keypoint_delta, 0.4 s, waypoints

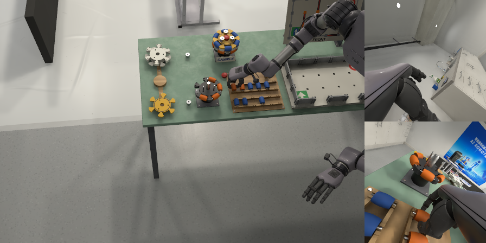R 301 1723 1252, 0 100 0, -100 0 8, 11, tips 14 28 124, 22 64 126, 5 44 69, -11 40 61, -27 38 56. L 528 1460 534, -44 65 -62, 64 71 29, 96, tips 15 12 123, 26 -105 124, 5 -106 125, -16 -106 122, -40 -102 103. Base. Camera 2556, 1 86 51, 100 -1 0

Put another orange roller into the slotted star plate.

R479440497500498501522500499t502511497i499487496m500500496r500501496l500501497 L500500500 B500500500
